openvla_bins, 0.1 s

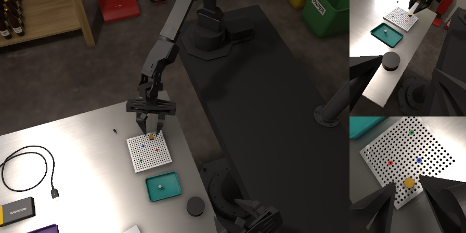R -75 49 961, -4 85 52, -100 -8 5, 32. L 131 234 734, -45 -27 85, 80 -54 25, 66. Camera 1755, 1 -49 -87

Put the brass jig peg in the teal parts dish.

127 130 130 127 128 129 123 128 128 128 128 128 128 255
